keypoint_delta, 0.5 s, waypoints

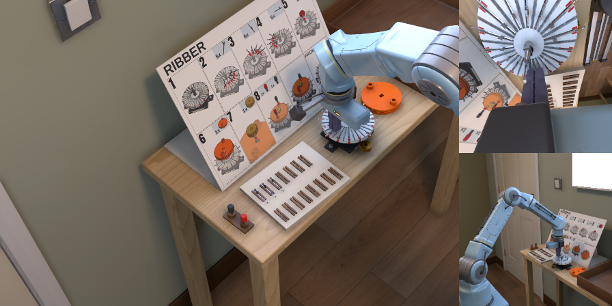R 137 1065 956, 0 100 0, 62 0 -78, 0. Camera 1887, -6 77 64, 100 8 0

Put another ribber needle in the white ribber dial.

R500502501490500511509499487
